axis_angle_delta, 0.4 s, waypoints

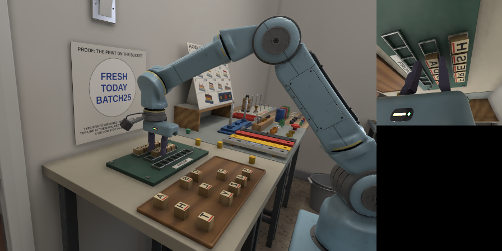R 596 153 42, 0 0 -100, 100 -2 0, 35. Camera 171 663 291, 50 -83 -25, -84 -53 8

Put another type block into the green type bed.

position: -4.1 1.2 2.5
